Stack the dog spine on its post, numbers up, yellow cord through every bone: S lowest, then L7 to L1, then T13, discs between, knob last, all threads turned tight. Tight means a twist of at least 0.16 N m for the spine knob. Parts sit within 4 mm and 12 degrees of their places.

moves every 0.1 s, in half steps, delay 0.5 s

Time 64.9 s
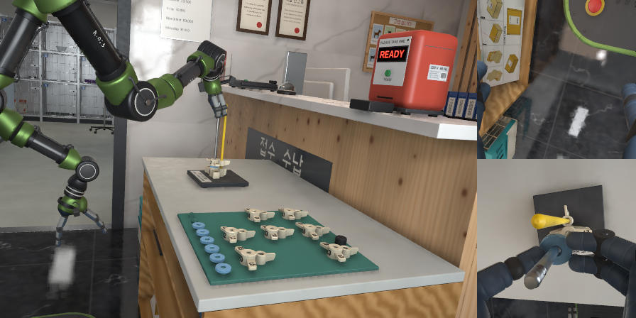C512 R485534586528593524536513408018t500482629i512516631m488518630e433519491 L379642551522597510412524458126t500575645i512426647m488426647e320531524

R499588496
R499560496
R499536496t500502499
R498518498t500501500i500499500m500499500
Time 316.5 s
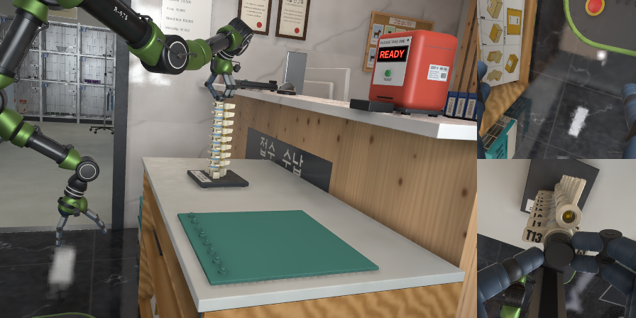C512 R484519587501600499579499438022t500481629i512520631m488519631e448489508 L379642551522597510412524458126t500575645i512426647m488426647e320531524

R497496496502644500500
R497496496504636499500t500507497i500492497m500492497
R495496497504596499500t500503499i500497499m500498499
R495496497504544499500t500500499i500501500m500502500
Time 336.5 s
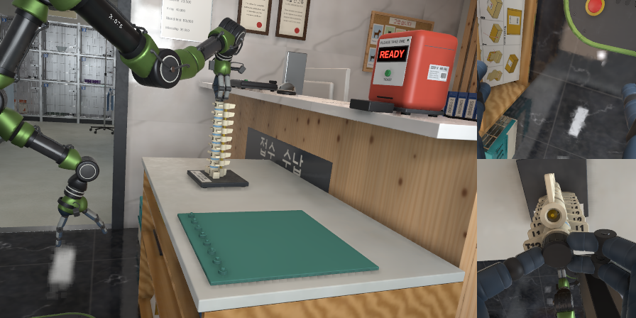C512 R484520587500600500532500405017t500482628i512517631m488516631e445498505 L379642551522597510412524458126t500575645i512426647m488426647e320531524

R500496498502510500500
R500496498502510500500
R500498498500498500500
hold
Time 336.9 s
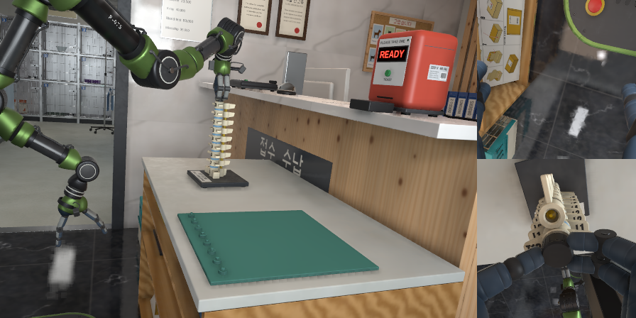C512 R484520587500600500528500404017t500482628i512517631m488516631e444499504 L379642551522597510412524459126t500575645i512426647m488426647e320531524

hold
Rt500516490i500485492
hold
Rt500510495i500491496m500491496
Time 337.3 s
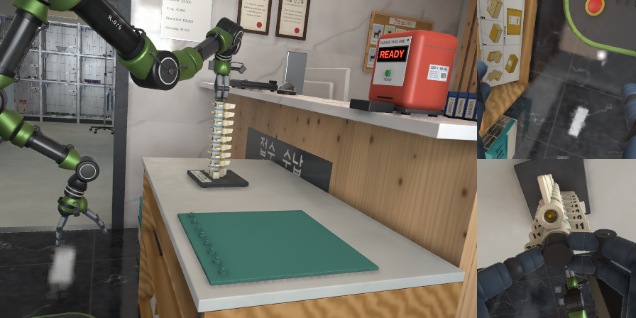C512 R484520587500600500523500403017t500482628i512517631m488516631e444499504 L379642551522597510412524459126t500575645i512426647m488426647e320531524

Rt500502499i500498499m500498499
Rt500499500i500501500m500501500
Rt500498500i500503500m500503500
R499498496t500496500i500504500m500504500
Rt500494500i500506500m500508500
Rt500493500m500508500
Rt500496500m500505500
hold
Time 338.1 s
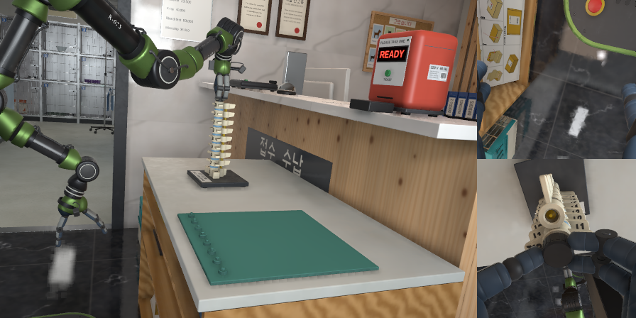C512 R484520587500600500526500403020t500481629i512518631m488517631e444499505 L379642551522597510412524459126t500575645i512426647m488426647e320531524

hold
R497490496
R497468496
R494444487
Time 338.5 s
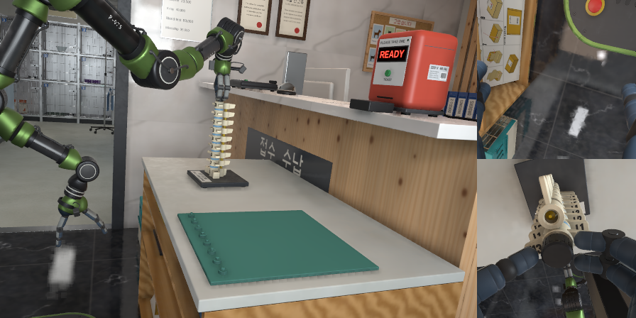C512 R484520587500600500526500403031t500475629i512523631m488523631e444499504 L379642551522597510412524459126t500575645i512426647m488426647e320531524

R480428461
R463432427
R448454397
R442476385
R448492395
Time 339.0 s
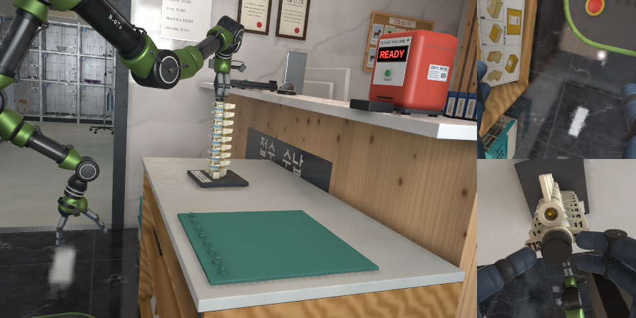C512 R484519587500600500526500403034t500474629i512525631m488525631e444498505 L379642551522597510412524459126t500575645i512426647m488426647e320531524

R459498417
R471500446
R483500466
hold
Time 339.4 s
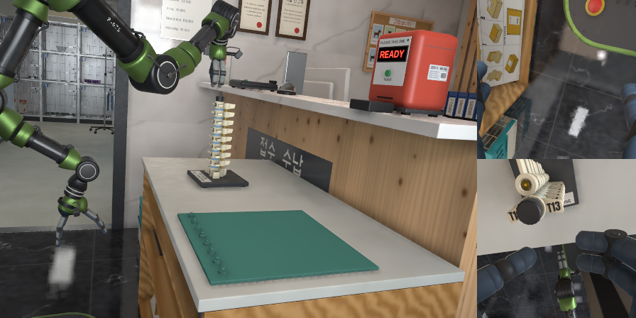C512 R479508576500600501525500403034t500474629i512525631m488525631e443502502 L379642551522597510412524459126t500575645i512426647m488426647e320531524

hold
hold
hold
hold
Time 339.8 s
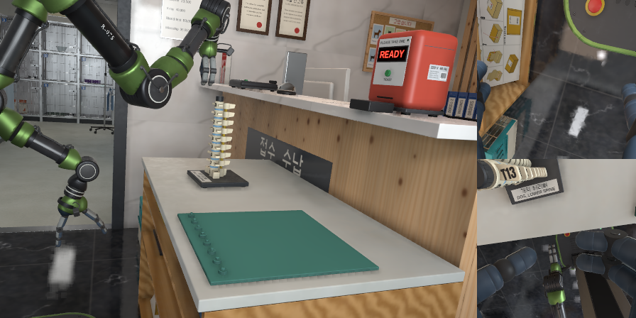C512 R472508563500600501526500403034t500474629i512525631m488525631e440511496 L379642551522597510412524458126t500575645i512426647m488426647e320531524

hold
hold
hold
hold
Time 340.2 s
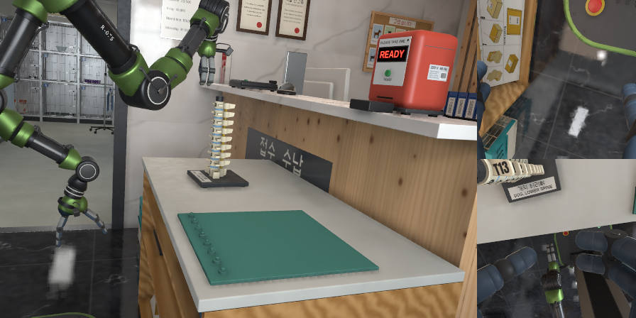C512 R472508562500600500526500403034t500474629i512525631m488525631e440512495 L379642551522597510412524459126t500575645i512426647m488426647e320531524

hold
hold
hold
hold
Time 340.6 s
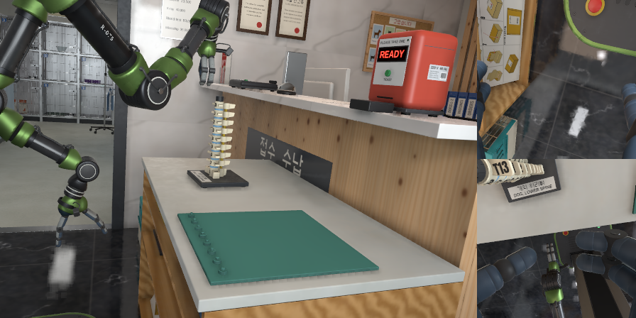C512 R472508562500600500526500403034t500474629i512525631m488525631e440512495 L379642551522597510412524459126t500575645i512426647m488426647e320531524

hold
hold
hold
hold
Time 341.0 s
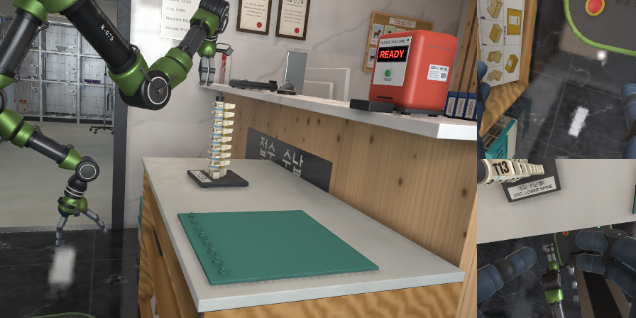C512 R472508562500600500526500403034t500474629i512525631m488525631e440512495 L379642551522597510412524459126t500575645i512426647m488426647e320531524

done
